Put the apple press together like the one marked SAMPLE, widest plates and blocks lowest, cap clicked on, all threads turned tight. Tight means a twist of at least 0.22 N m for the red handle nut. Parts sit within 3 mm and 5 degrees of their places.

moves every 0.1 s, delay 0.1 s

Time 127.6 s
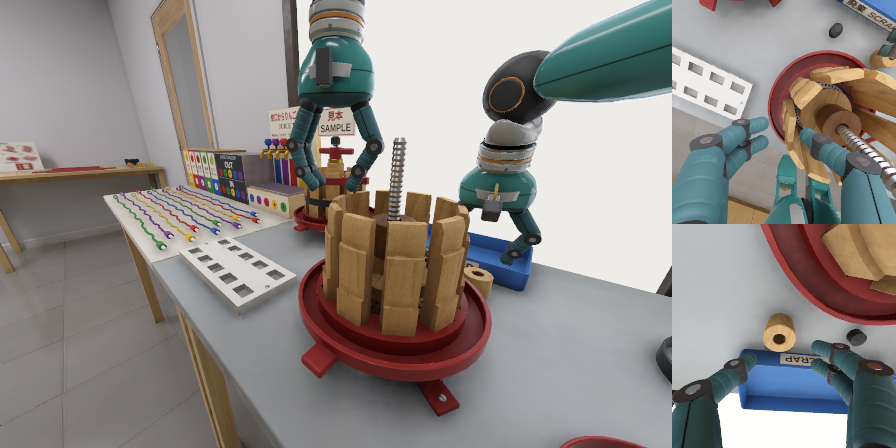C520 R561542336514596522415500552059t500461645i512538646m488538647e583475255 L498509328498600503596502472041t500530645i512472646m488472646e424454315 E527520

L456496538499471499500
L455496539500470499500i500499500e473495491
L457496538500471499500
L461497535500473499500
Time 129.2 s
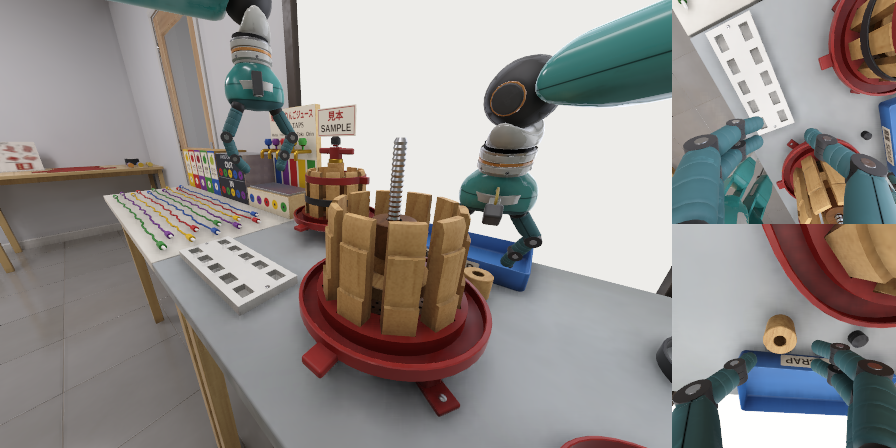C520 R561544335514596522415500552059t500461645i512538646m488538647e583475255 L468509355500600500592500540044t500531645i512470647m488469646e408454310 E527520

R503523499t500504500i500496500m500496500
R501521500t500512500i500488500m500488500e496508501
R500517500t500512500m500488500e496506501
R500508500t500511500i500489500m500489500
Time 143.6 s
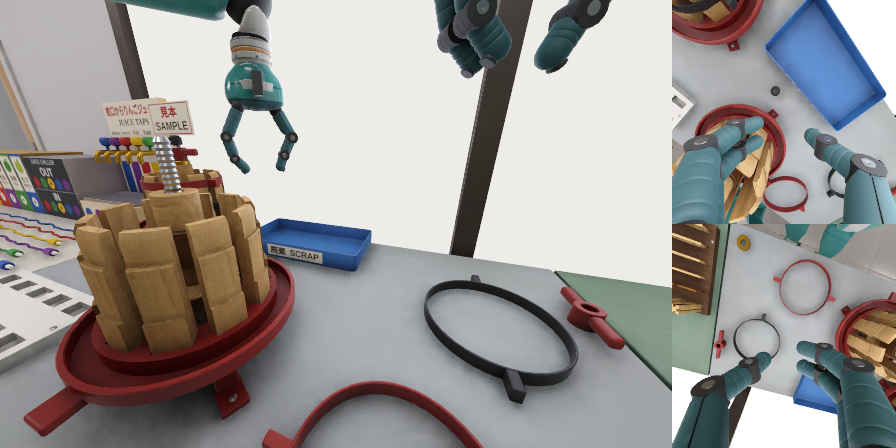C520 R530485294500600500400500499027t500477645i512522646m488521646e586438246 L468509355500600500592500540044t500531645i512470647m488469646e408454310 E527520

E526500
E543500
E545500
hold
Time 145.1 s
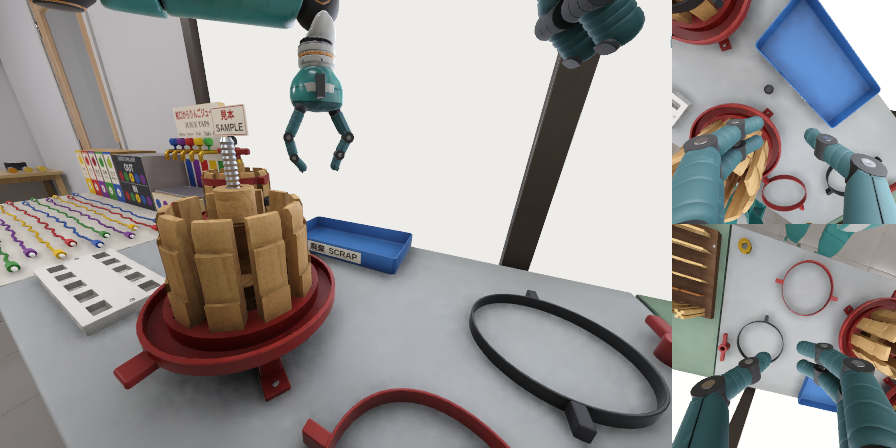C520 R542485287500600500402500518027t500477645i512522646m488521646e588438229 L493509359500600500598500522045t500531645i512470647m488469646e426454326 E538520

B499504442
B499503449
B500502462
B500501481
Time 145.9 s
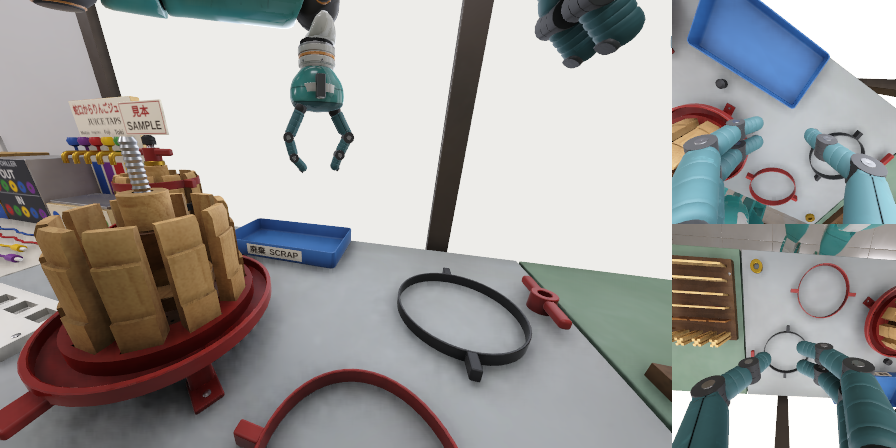C520 R542485287500600500402500518027t500477645i512522646m488521646e588438229 L493509359500600500598500522045t500531645i512470647m488469646e426454326 E538520

hold
E503500
E516499
E530499
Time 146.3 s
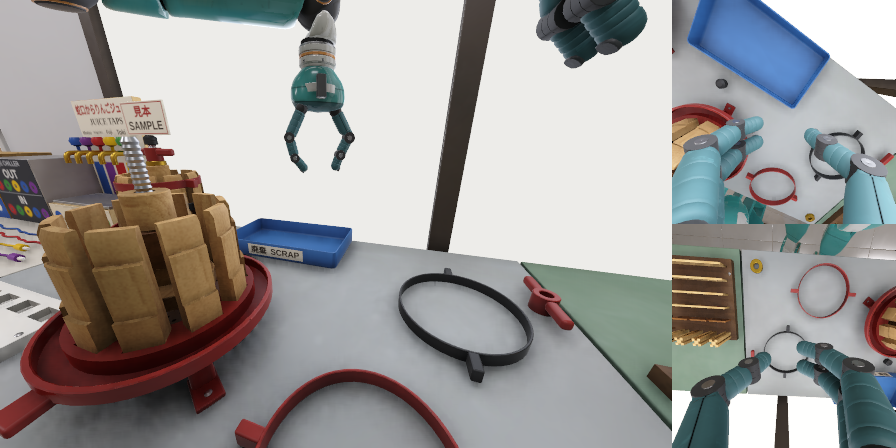C520 R542485287500600500402500519027t500477645i512522646m488521646e588438228 L494509359500600500598500521045t500531645i512470647m488469646e427454327 E538520

E534499
hold
hold
hold
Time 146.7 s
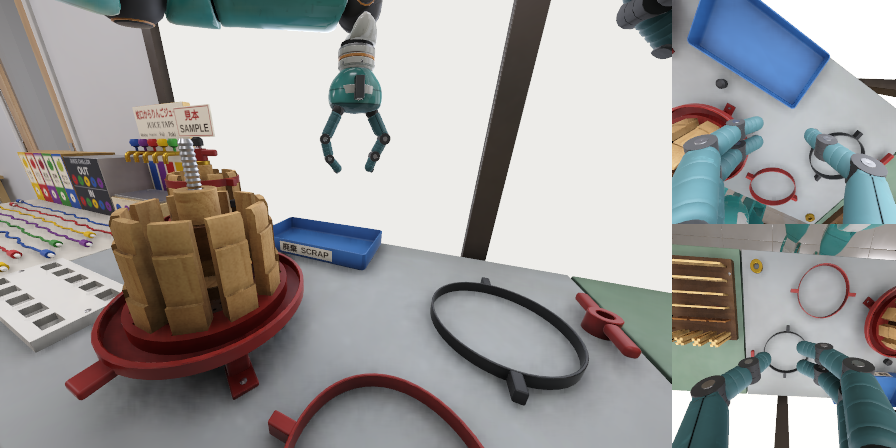C519 R549485281500600500405500531027t500477645i512522646m488521646e587438218 L510509359500600500600500509045t500531645i512470647m488469646e439454335 E545520

hold
hold
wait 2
R500512502500499500500 L510505497500503500500t500496500i500505500m500504500
R500525503500498500500 L521512493500508500500
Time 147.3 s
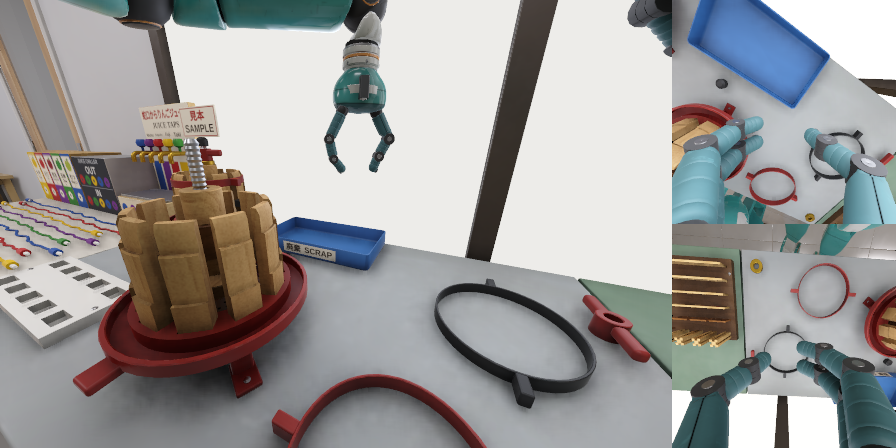C519 R549485281500600500405500531027t500477645i512522646m488521646e587438217 L512509358500600500600500508044t500531645i512470647m488469646e440454336 E546520

R500541505500497500500 L534521490500512500500t500496500i500505500m500504500
R500551508500497500500 L543525487500515500500t500496500i500505500m500504500
R499558509500497500500e503528509 L548528485500517500500t500496500m500504500
R499559508500496500500e502528509 L549528485500518500500t500499500i500501500m500501500
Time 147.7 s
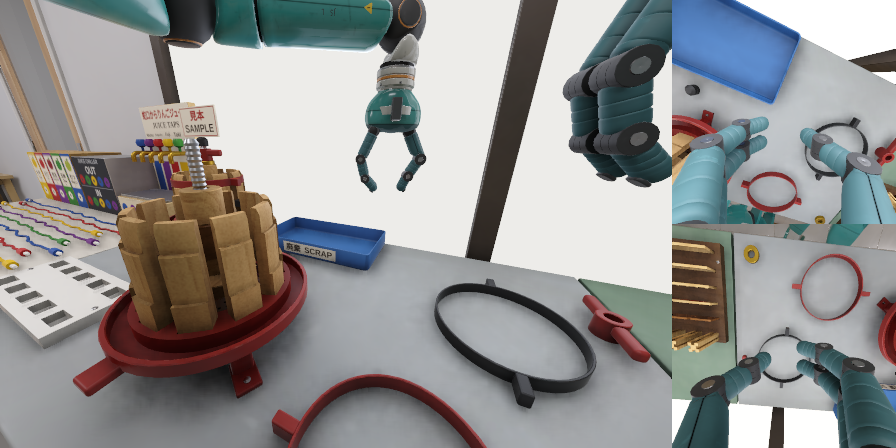C519 R549504284500600499404500527027t500477645i512522646m488521646e589447220 L527518353500600500599500489033t500526645i512476647m488474646e452459336 E546520

R499559508500496500500e501531509 L550528485500518500500t500494499i500505499m500504499
R500559508501496500500e499533509 L550528484500518499500t500499500i500501500m500502500
R500557508501496500500e497532508 L550527484500518499500t500495499i500504499m500504499
R499554507500496500500e496531508 L549529485500518499500t500501501i500499501m500501501
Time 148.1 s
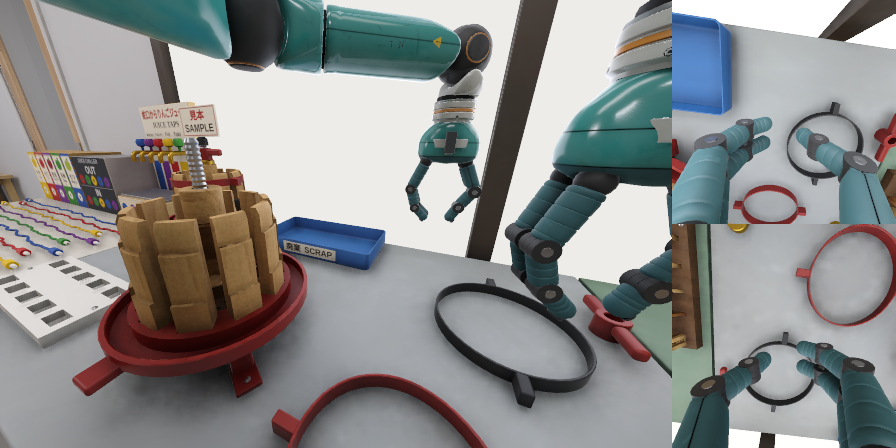C519 R549530287500600500402500521027t500477645i512522646m488521646e589460224 L549530346500600500592500462027t500522645i512479646m488478646e474467333 E546520

R500543505e496526506 L547530485501518500500
R500529503501499500500e498517502 L544528487501516499500
R500514501 L532523490501511499500i500499500
L517522494500506500500
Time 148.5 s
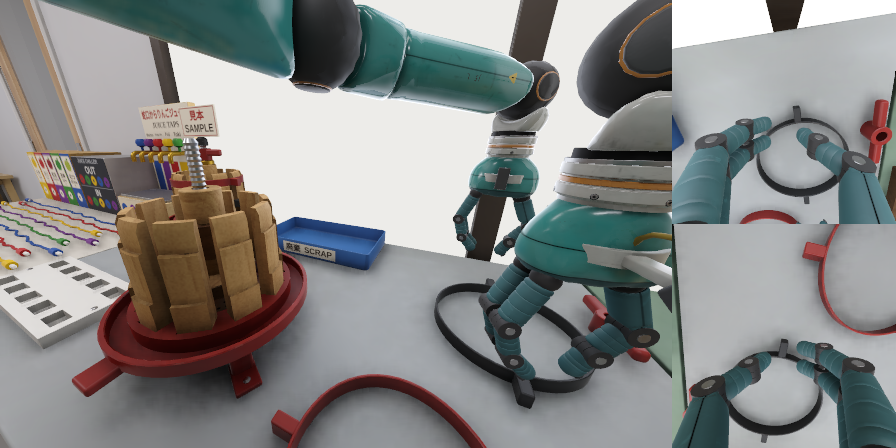C519 R549547289500600500402500518027t500477645i512522646m488521646e587471227 L569543340500600500580500440027t500523646i512478647m488478647e496475320 E546520

L507512499
L501504501
hold
hold
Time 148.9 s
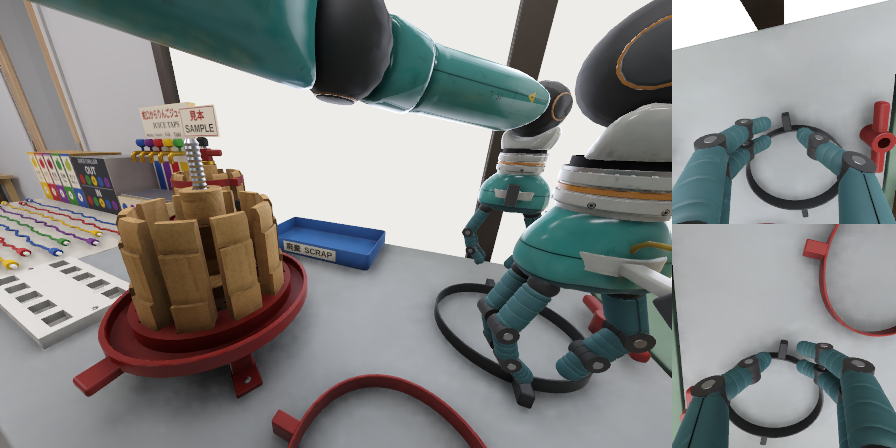C519 R549547289500600500402500518027t500477645i512522646m488521646e587472227 L572547339500600500578500437028t500523646i512478647m488478647e502479314 E546520

hold
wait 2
R501507500 L503507500
R502515500t500504500i500497500m500497500 L505515500t500495500i500505500m500505500
R501520500i500496500m500496500 L505521499
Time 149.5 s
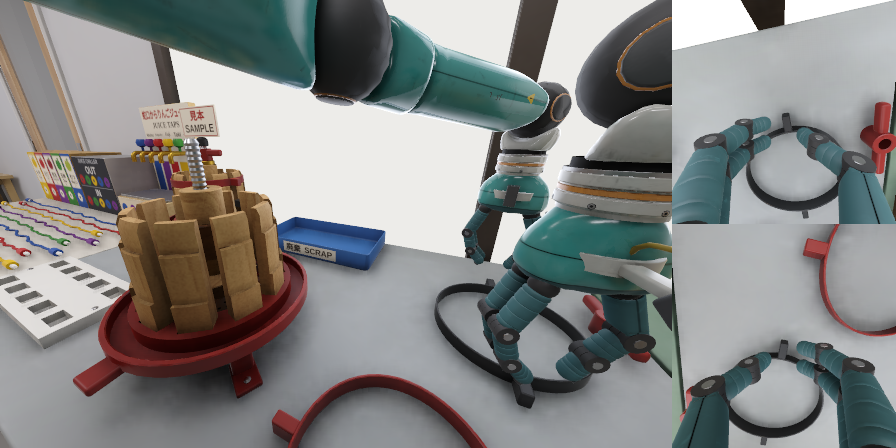C519 R549549289500600500402500518027t500477645i512522646m488521646e587474227 L572550339500600500578500438027t500523646i512478647m488478647e504481312 E546520

R501520501t500504500i500496500 L504520500501500499500t500495500i500505500m500505500
R500517500t500504500i500496500m500496500 L502517500t500495500i500506500m500506500
R500512500t500504500i500496500m500496500 L500514501t500495500i500505500m500505500
R500507500t500504500i500496500m500496500 L500507500t500495500i500506500m500506500
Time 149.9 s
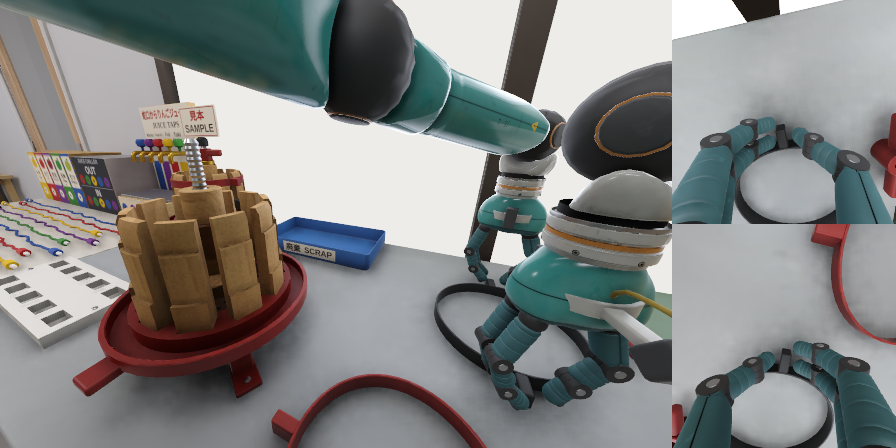C519 R549557289500600500402500518018t500482645i512518646m488517646e586478227 L574557339500600500578500438016t500517646i512484647m488484647e506484309 E546520

Rt500504500i500496500m500496500 Lt500495500i500506500m500501500
Rt500504500i500496500m500496500 L501500500t500495500i500506500
Rt500504500i500496500m500496500 Lt500499500i500506500
Rt500504500i500496500m500496500 Lt500499499i500501499m500503499
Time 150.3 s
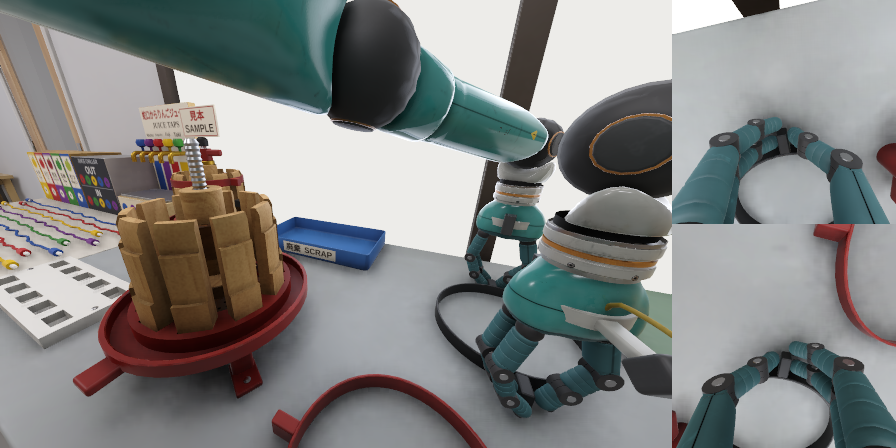C519 R549558289500600500402500518009t500487645i512513646m488513646e586479227 L574559339500600500578500438006t500512646i512490647m488486647e507486308 E546520

Rt500499500i500496500m500501500 L500500500t500488494i500509495m500513495
Ri500496500 Lt500476487i500517491m500521491
Ri500496501 Lt500469480i500522487m500527486
Ri500496500 Lt500472482i500516491
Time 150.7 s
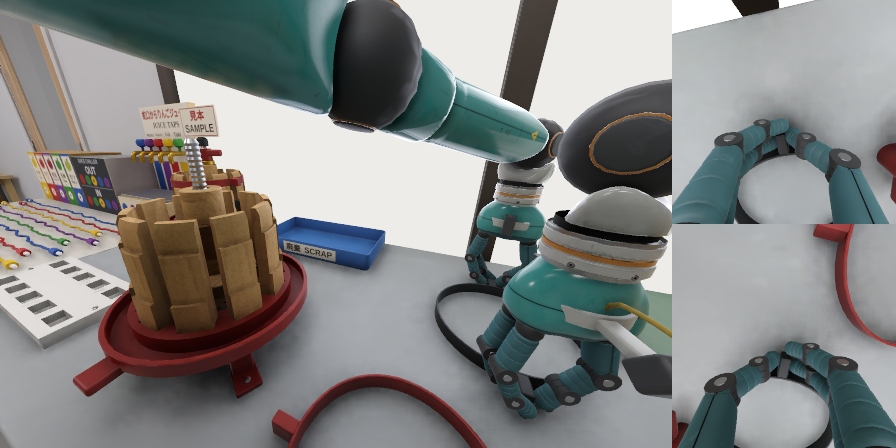C519 R549558289500600500402500518007t500487646i512509646m488513647e586479227 L574559339500600500578500437000t500508645i512499643m488487647e507486308 E546520

Rt500512495i500493496m500490497 Lm500529485
Rt500524488i500485491m500481492
Rt500527485i500483490m500479490
R500498500t500526483i500486491m500476487 L500498500
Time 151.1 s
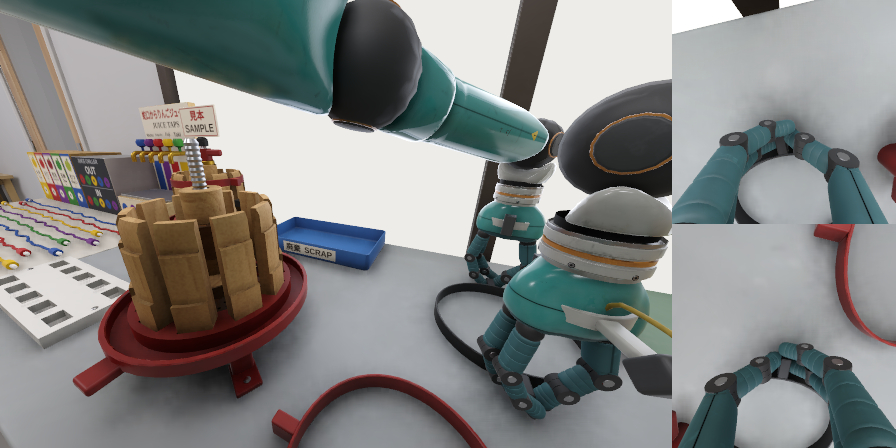C519 R550558289500600500402500518000t500491644i512499642m488512646e586479227 L574559339500600501578500437000t500507644i512503641m488487647e507486308 E546520

R499490500t500526483i500487492m500474486 L500490500
R500481500t500527483m500472486 L499481501
R504475498499495501500t500526484 L494475503499494500500
R507473496499490501500m500471485e507482494 L487475504499489501500
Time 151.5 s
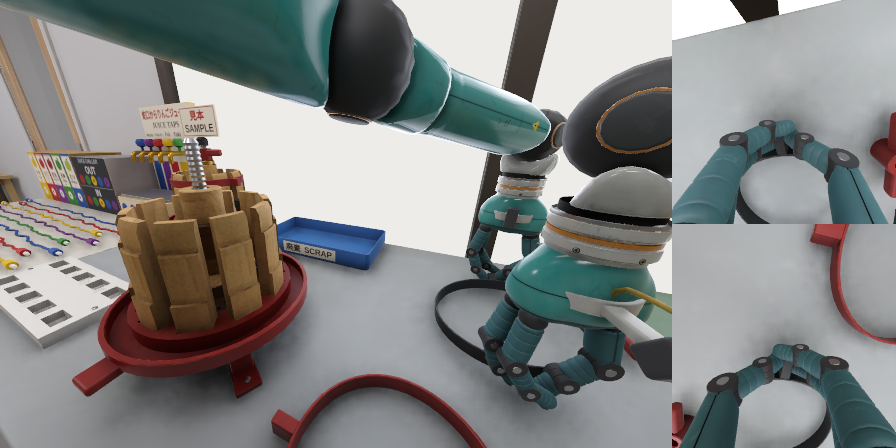C519 R549554289500600500402500518000t500493643i512497641m488513647e587477227 L574555339500600501578500437000t500507644i512503641m488486647e505483310 E546520

R510473496500486501500e508482492 L482475506499485502500
R512473496499483502500e508485491 L479475506499482502500t500474484m500530484
R513473497499482502500e507487491 L478474504499481502500
R513474498499482502500t500524485m500470484e506488492 L478475503499481502500
